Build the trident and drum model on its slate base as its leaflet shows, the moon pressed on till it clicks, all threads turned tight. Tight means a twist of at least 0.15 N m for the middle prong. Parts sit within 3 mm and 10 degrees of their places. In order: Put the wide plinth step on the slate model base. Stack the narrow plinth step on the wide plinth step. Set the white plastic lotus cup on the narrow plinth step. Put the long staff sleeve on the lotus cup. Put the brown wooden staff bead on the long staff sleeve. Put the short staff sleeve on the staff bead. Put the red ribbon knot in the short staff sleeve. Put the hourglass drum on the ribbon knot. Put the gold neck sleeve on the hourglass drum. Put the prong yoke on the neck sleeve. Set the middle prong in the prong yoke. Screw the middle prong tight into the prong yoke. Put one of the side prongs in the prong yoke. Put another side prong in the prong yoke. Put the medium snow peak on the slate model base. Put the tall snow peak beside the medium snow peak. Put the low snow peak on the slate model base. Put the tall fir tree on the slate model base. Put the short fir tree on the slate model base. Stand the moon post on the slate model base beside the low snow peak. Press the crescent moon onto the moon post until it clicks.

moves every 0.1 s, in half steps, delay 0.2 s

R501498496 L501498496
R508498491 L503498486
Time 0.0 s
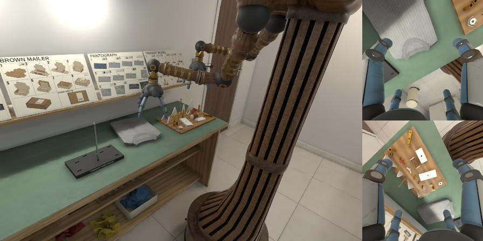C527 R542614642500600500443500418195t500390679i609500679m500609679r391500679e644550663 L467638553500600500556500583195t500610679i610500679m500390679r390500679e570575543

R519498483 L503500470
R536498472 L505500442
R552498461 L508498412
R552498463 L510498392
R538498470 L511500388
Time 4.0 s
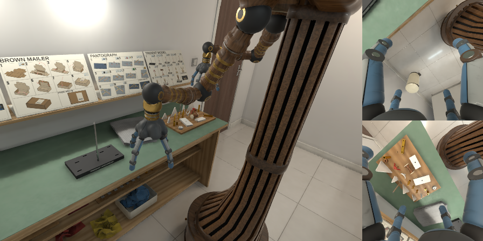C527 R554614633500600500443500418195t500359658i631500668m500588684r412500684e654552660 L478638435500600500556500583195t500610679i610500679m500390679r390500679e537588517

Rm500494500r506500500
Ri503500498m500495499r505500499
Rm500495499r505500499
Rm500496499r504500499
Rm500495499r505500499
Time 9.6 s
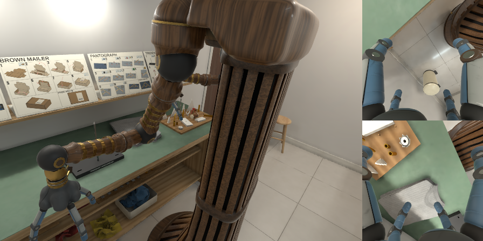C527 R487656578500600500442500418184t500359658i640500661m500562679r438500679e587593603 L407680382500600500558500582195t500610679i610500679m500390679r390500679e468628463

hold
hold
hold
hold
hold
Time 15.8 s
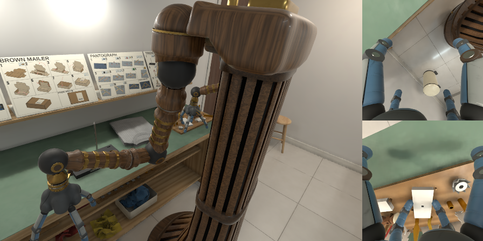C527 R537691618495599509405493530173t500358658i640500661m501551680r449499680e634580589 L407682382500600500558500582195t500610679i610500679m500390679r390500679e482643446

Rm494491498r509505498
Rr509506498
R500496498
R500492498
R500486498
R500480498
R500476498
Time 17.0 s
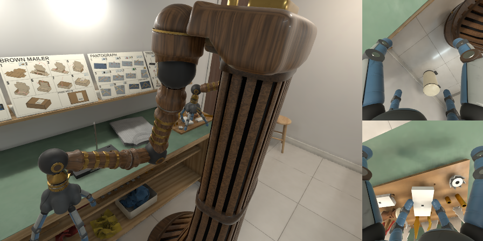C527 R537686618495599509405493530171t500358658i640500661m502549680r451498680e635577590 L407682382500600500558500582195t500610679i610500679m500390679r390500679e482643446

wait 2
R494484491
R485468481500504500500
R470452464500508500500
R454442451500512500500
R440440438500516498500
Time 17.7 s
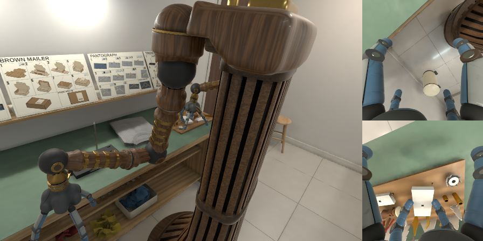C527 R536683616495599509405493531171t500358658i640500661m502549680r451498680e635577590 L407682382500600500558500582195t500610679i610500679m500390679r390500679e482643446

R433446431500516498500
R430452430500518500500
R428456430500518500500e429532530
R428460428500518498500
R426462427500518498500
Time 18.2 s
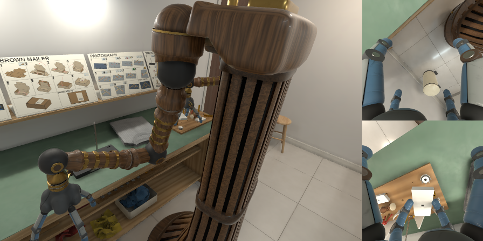C527 R520668600497600509411493544171t500358658i640500661m502549680r451498680e625582595 L407682382500600500558500582195t500610679i610500679m500390679r390500679e482643446

R426462427500518500500
R426462425500518500500
R426464425500518500500e387518530
R426466427502518500500e377496538
R424466427502518500500e373500527
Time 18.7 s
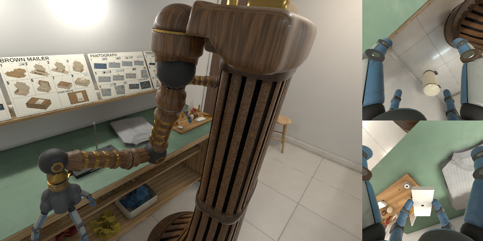C527 R500658581500600510420494560171t500358658i640500661m502549680r451498680e600593601 L407682382500600500558500582195t500610679i610500679m500390679r390500679e482643446

R424466427500518500500e367480528
R426466427500518500500e359446535
R426466427500518500500e355422534
R426466427500518500500e353410526
R426464427500518500500e354410510
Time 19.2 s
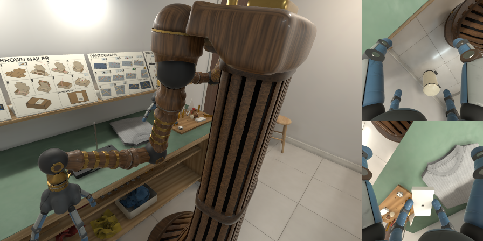C527 R480649561502599511432494573171t500358658i640500661m502549680r451498680e564588610 L407682382500600500558500582195t500610679i610500679m500390679r390500679e482643446

R424464427500518502500e370444488
R424466429500518502500e379456474
R426468429500518502500e384456466
R426466429500518502500e392468458
R426466429502518500500e400488449
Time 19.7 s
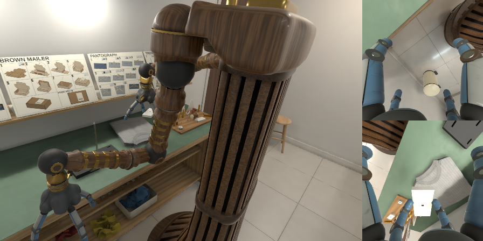C527 R459640541505599511447493584171t500358658i640500661m502549680r451498680e526570610 L407682381500600500558500582195t500610679i610500679m500390679r390500679e482643446

R428468430502518500500e398466445
R426470427502518502500e404450446
R426468429502518502500e412460439
R426468429500518502500e419478432
R426470429500518502500e424484427
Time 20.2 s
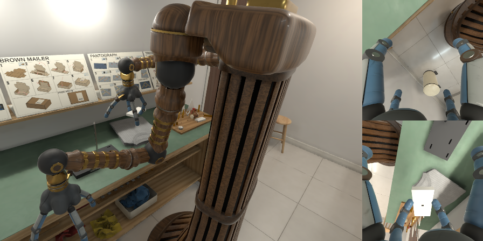C527 R438632522507599512463491592171t500358658i640500661m502549680r451498680e497560595 L407682381500600500558500582195t500610679i610500679m500390679r390500679e482643446

R426472429502518502500e427484421
R428472430502518502500e432484418
R426476427502516502500e438490415
R426480429502516502500e441490410
R427486432502516502500e446488407
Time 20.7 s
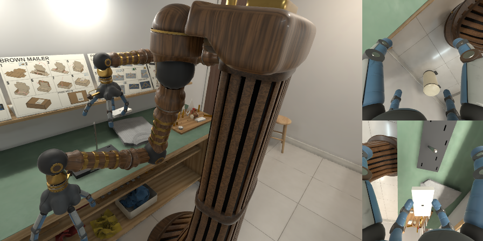C527 R417624502510599512480490597171t500358658i640500661m502549680r451498680e476554574 L407683381500600500558500582195t500610679i610500679m500390679r390500679e482643446

R431494434502514502500e450486405
R438500442502512502500
R448504452501508504500
R464506465501504504500
R477508480501502504500
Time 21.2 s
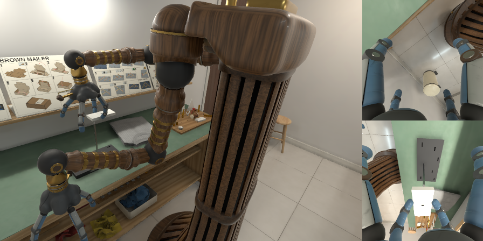C527 R397621483512599512494489599171t500358658i640500661m502549680r451498680e462551548 L407683381500600500558500582195t500610679i610500679m500390679r390500679e482643446

R489506492
R496502497500500502500
hold
hold
hold
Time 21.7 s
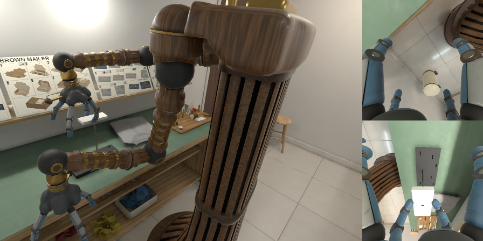C527 R391623477511599512497488599171t500358658i640500661m502549680r451498680e459552539 L407682381500600500558500582195t500610679i610500679m500390679r390500679e482643446

hold
hold
R506498503
R508498503
R506498503
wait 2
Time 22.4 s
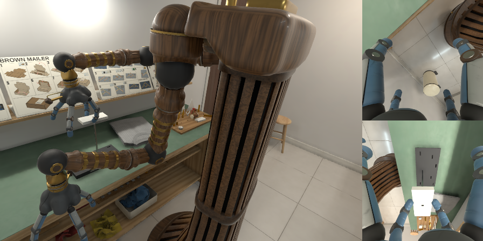C527 R391623477511599512497488599171t500358658i640500661m502549680r451498680e459552540 L407683381500600500558500582195t500610679i610500679m500390679r390500679e482643446

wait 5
R504500501
R504504501
R504510501502502500500
R504516501
R504518501e499504494
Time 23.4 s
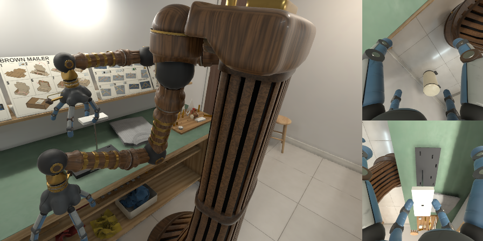C527 R391624477511599512497488599171t500358658i640500661m502549680r451498680e460552540 L407683381500600500558500582195t500610679i610500679m500390679r390500679e482643446

R504520501
R504526501
R504538501
R504552501
R504564501e503534486
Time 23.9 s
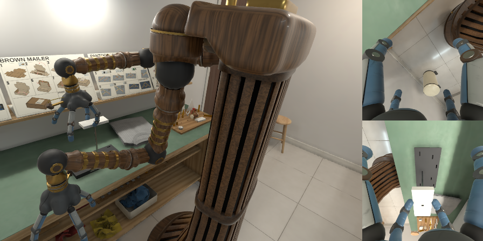C527 R391630477511599513498487599171t500358658i640500661m502549680r451498680e460555539 L407683381500600500558500582195t500610679i610500679m500390679r390500679e482643446

R504574501e503534484
R504578501e503536482
R504580501e505538483
R502578500
R504578501
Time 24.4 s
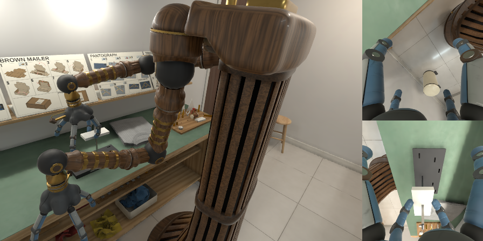C527 R391649477512598513498487599171t500358658i640500661m502549680r451498680e461564536 L407683381500600500558500582195t500610679i610500679m500390679r390500679e482643446

R504578501
R504580501
R502578500e506534467
R502574500e505530464
R504568501e506530467
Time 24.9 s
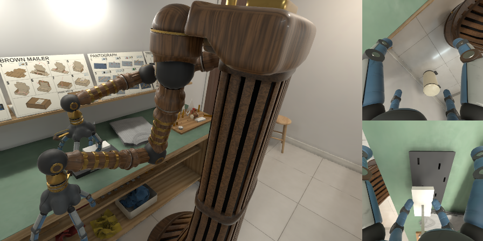C527 R391669477512598513498487599171t500358658i640500661m502549680r451498680e463575530 L407682381500600500558500582195t500610679i610500679m500390679r390500679e482643446

R504552501
R504534501
R502518500
R502508500
hold
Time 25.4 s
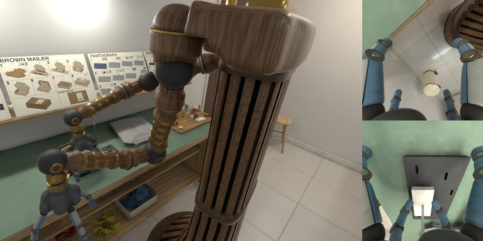C527 R391688477512598513498487599171t500358658i640500661m502549680r451498680e465582523 L407683381500600500558500582195t500610679i610500679m500390679r390500679e482643446

R504498501
hold
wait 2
Rm500506500r495500500
hold
hold
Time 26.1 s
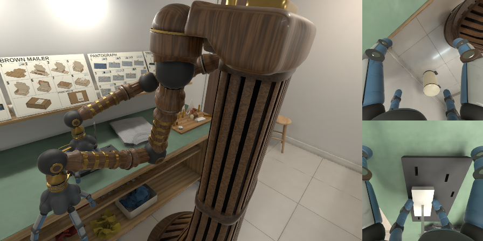C527 R391689477511599513498487599172t500358658i640500661m502550680r451498680e465583522 L407683381500600500558500582195t500610679i610500679m500390679r390500679e482643446

Rm500506500r495500500
Rm499505500r495501500
Rm498503499r495502499
Rm498502499
hold
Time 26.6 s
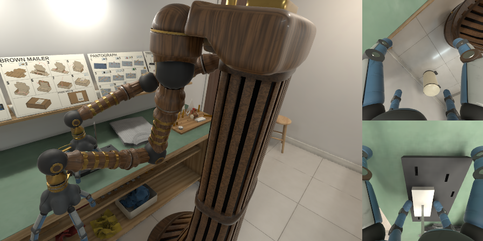C527 R391689477511599513498487599180t500358658i640500661m502559680r443498680e465583522 L407683381500600500558500582195t500610679i610500679m500390679r390500679e482643446

hold
R499488496
R494474491
R485448481
R480424474500498500500
R487400483500496500500e481448505
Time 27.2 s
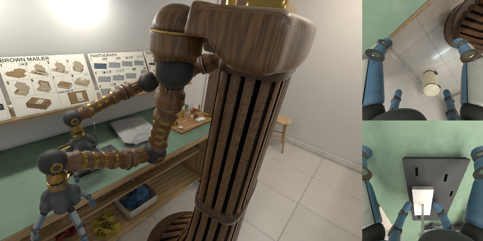C527 R390687476511599513498487599182t500358658i640500661m500560679r441500679e464582522 L407682381500600500558500582195t500610679i610500679m500390679r390500679e482643446

R504390499500494500500e485444538
R528392525498492500500e494454574
R550404548498490498500e510464599
R567426569498488498500e524474614
R579448580498486498500e535484616
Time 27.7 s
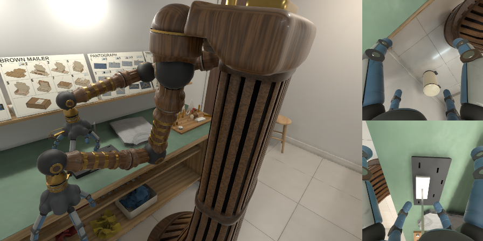C527 R388664473510599513494487599182t500358658i640500661m500560679r441500679e461569531 L407683381500600500558500582195t500610679i610500679m500390679r390500679e482643446

R584468585497486495500e548496615
R590482588497484495500e555500610
R592492588499484496500e562502605
R593498588499484496500e569502600
R593504588499482496500e576502595
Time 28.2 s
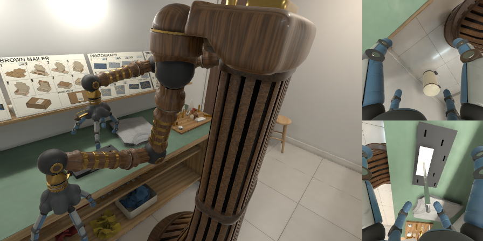C527 R409649495507599512479490597182t500358658i640500661m500560679r441500679e473565564 L407683381500600500558500582195t500610679i610500679m500390679r390500679e482643446

R596508587498482498500e581500590
R597510583498480498500e586500585
R599512583498480498500e591498580
R599514583499480496500e596492577
R599514583498480498500e601492570
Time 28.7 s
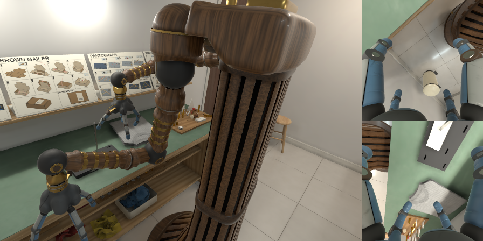C527 R433649519505599512463491592182t500358658i640500661m500560679r441500679e494565591 L407683381500600500558500582195t500610679i610500679m500390679r390500679e482643446

R597514581498480498500e606490564
R597516579498480498500e611486559
R597516579498480498500e613480551
R597514579498482498500e618474546
R597514579498482498500e625470541
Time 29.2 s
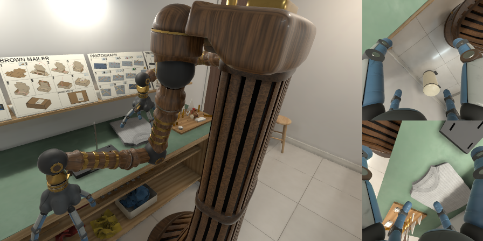C527 R459653541503599511445493583182t500358658i640500661m500560679r441500679e523562610 L407682381500600500558500582195t500610679i610500679m500390679r390500679e482643446

R595514579500480500500e622466531
R596516577500480500500e622462523
R596516577500480498500e625458517
R595514579500480498500e623458506
R595514579500480500500e620450498
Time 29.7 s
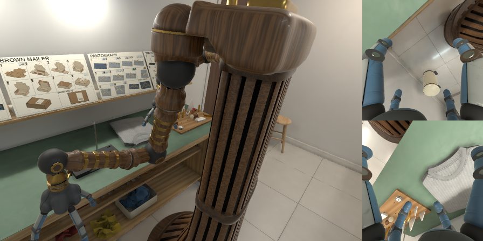C527 R485658563501599510430493571182t500358658i640500661m500560679r441500679e557553621 L407682382500600500558500582195t500610679i610500679m500390679r390500679e482643446

R596516577498480500500e616446491
R594516576500480500500e606444485
R594514576500482500500
R594514576500482500500
R594516576500480500500e578448472
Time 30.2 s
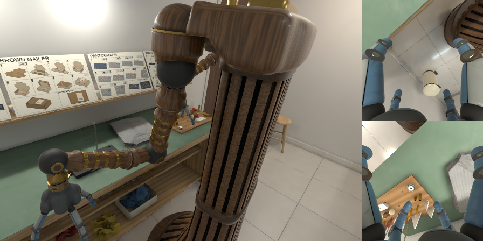C527 R510663585499600510417494556182t500358658i640500661m500560679r441500679e591540620 L407682382500600500558500582195t500610679i610500679m500390679r390500679e482643446

R594516576500480500500e564448471
R594518576500480500500e582476462
R594518576502480500500e581488460
R594520574502480500500e557480468
R592524576500480500500e535472478
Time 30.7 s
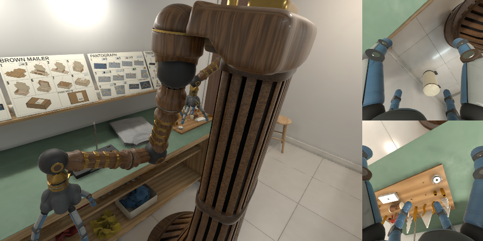C527 R536668607497600509408494539182t500358658i640500661m500560679r441500679e615528611 L407682382500600500558500582195t500610679i610500679m500390679r390500679e482643446

R590528576500480500500e532486480
R588532573502482500500e541514475
R580540562502484500500
R566544549502486500500
R544538537502490500500e516536493
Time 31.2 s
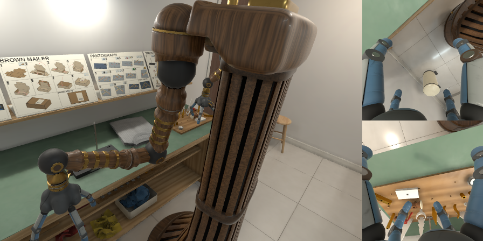C527 R561676629495600508402493520182t500358658i640500661m500560679r441500679e627524604 L407682382500600500558500582195t500610679i610500679m500390679r390500679e482643446

R527530519e527546485
R513518506502498500500e521534488
R506506501e507518495
hold
hold
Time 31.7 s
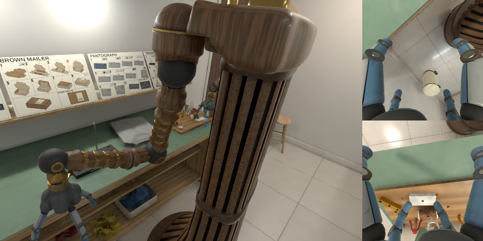C527 R572685637493599507401492512182t500358658i640500661m500560679r441500679e633533601 L407682382500600500558500582195t500610679i610500679m500390679r390500679e482643446

R500498498
hold
hold
hold
R499496496
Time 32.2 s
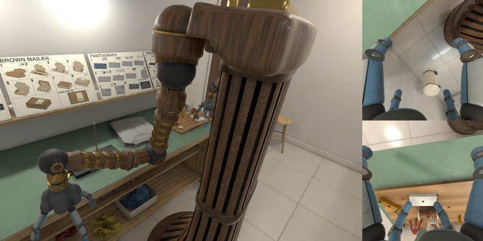C527 R572686638493599508401492512182t500358658i640500661m500560679r441500679e633534600 L407682382500600500558500582195t500610679i610500679m500390679r390500679e482644445

R497496495
hold
R499498496
hold
hold
hold
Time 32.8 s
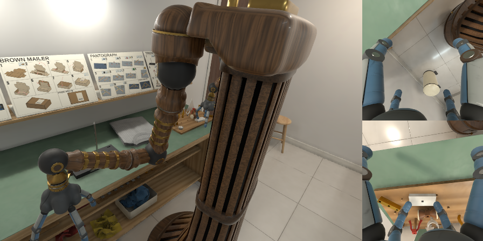C527 R571686637493599508401492512182t500358658i640500661m500560679r441500679e633534601 L407682382500600500558500582195t500610679i610500679m500390679r390500679e482644445

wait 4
Rm500515501r485500501
hold
Rm500515501r485500501
Rm500512499r488500499
hold
hold
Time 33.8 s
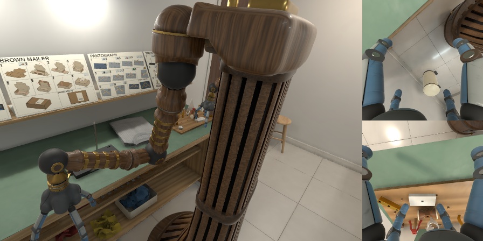C527 R571686637493599508401492512195t500358658i640500661m500576680r425500680e633534600 L407682382500600500558500582195t500610679i610500679m500390679r390500679e482644445

hold
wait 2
R500504498
R500510498
R501518496
R501522496
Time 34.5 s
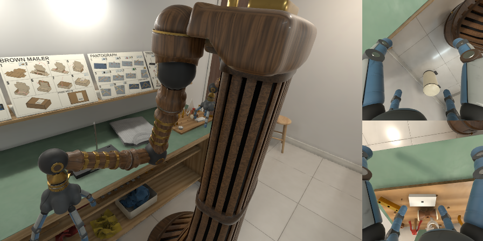C527 R571687637493599508401492512195t500359658i640500661m500582679r418500679e633534601 L407682382500600500558500582195t500610679i610500679m500390679r390500679e482644445

R501518496
R500510498
hold
hold
hold
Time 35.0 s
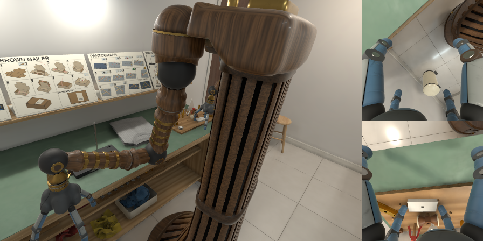C527 R571691637493599508401492512195t500359658i640500661m500582679r418500679e633539601 L407682382500600500558500582195t500610679i610500679m500390679r390500679e482644445

Rm500491500r509500500
hold
Rm500491500r509500500
Rm500491500r509500500
Rm499491500r509501500
Rr507502500
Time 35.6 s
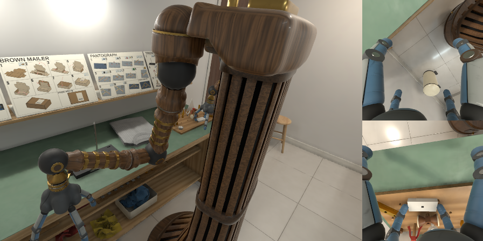C527 R571691637493599508401492512195t500359658i640500661m501575679r425499679e633539601 L407682382500600500558500582195t500610679i610500679m500390679r390500679e482644445

Rm497495500r505504500
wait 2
R500494498
R500488498
R500478498
R501474496
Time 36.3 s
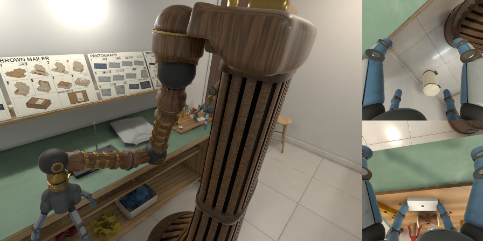C527 R571691637493599508401492512194t500359658i640500661m502572679r427498679e633539601 L407682382500600500558500582195t500610679i610500679m500390679r390500679e482644445

R501478496
R500488498
R500494498
hold
hold
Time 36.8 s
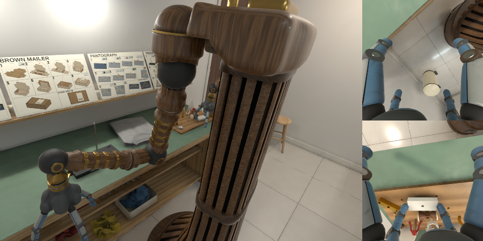C527 R571686637493599508401492512194t500359658i640500661m502572679r427498679e634535600 L407682382500600500558500582195t500610679i610500679m500390679r390500679e482644445

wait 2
R494484491
R483470481
R466454465e491468504
R452444450500498500500
R438444438
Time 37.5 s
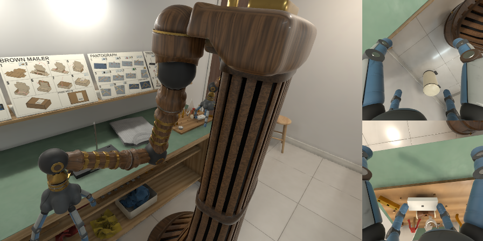C527 R570683635493599508401492512194t500359658i640500661m502572679r427498679e634533600 L407682382500600500558500582195t500610679i610500679m500390679r390500679e482644445

R433450431500498500500
R430458428
R428462428500498500500
R426464427e465506524
R426464425498498500500
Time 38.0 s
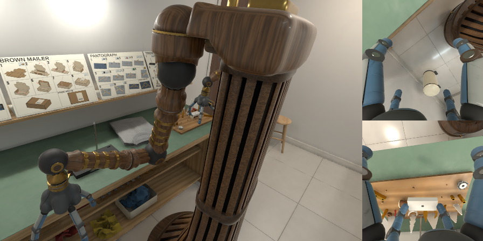C527 R554670619493599509401492511194t500359658i640500661m502572679r427498679e632527601 L407682382500600500558500582195t500610679i610500679m500390679r390500679e482644445

R427466423498496500500
R426468425
R426468425500498502500
R424468425500498502500e435522535
R426468425e426520537
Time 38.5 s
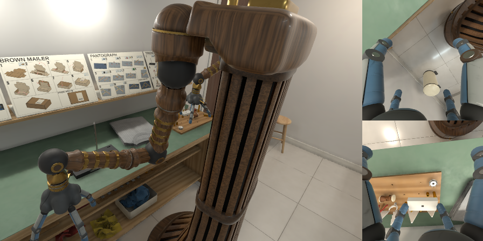C527 R535661601494599508401493509194t500359658i640500661m502572679r427498679e621530608 L407682382500600500558500582195t500610679i610500679m500390679r390500679e482643446

R427468423500498500500e418526536
R425470423500496500500e410532534
R424470425e400528532
R426470425e391528527
R426470425500498500500e386528522
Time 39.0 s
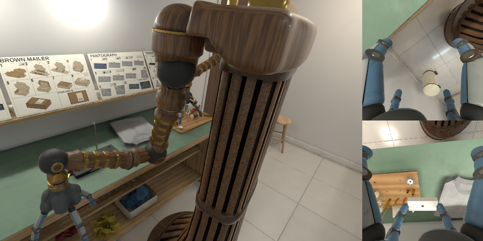C527 R515653582493599508401492508194t500359658i640500661m502572679r427498679e601537617 L407682382500600500558500582195t500610679i610500679m500390679r390500679e482643446

R427470423e383524517
R427470423500496502500e380522508
R425470423e378522502
R424470425e375514495
R426470425498498500500
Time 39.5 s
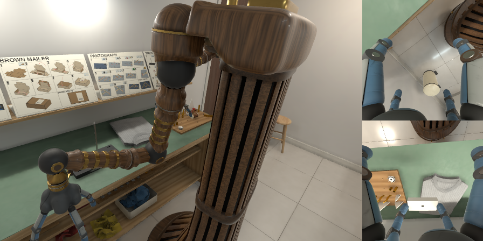C527 R493644559493599508400492505194t500359658i640500661m502572679r427498679e569544622 L407682382500600500558500582195t500610679i610500679m500390679r390500679e482643446

R426472425500496500500
R426472425
R426472425500498502500e386506467
R426472425e391500462
R426472425500498502500e394496456
